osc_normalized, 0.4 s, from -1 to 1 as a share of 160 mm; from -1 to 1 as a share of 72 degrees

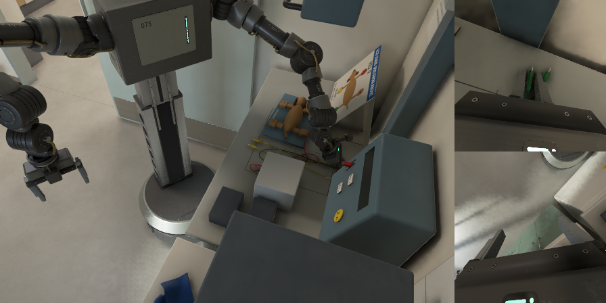R 419 -474 1129, 0 0 -100, 0 100 0, 110. L 660 504 851, 48 48 -73, 71 -70 0, 19. Base. Camera 1100 -346 1873, -56 35 -75, 52 86 1

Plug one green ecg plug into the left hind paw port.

[0.000, 0.000, 0.000, 0.000, 0.000, 0.000, -1.00, 0.000, 0.000, 0.000, 0.000, 0.000, 0.000, 0.99, 0.000, 0.000, 0.000]
